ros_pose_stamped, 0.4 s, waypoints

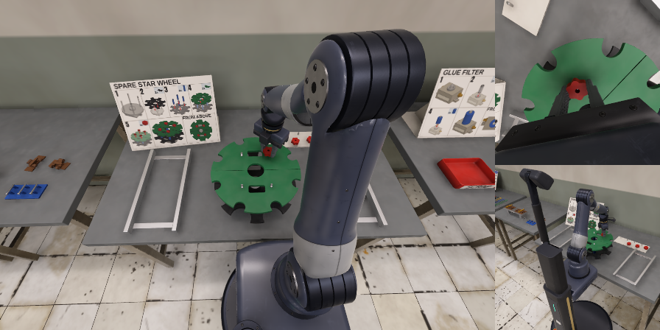R 474 49 172, 0 0 -100, -67 -74 0, 34. Base. Head -3 54. Camera 13 150 734, 58 -3 -81, -5 -100 0
pose: {position: {x: 0.4736, y: 0.0490, z: 0.1715}, orientation: {x: -0.933, y: 0.360, z: 0.000, w: 0.002}}
gripper: {position: 0.0337}
base: {forward: 0.0000, left: 0.0000, turn_left: 0.000}
head: {pan: -0.052, tilt: 0.951}

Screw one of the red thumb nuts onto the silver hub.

pose: {position: {x: 0.4731, y: 0.0487, z: 0.1701}, orientation: {x: -0.691, y: 0.723, z: 0.000, w: 0.001}}
gripper: {position: 0.0000}
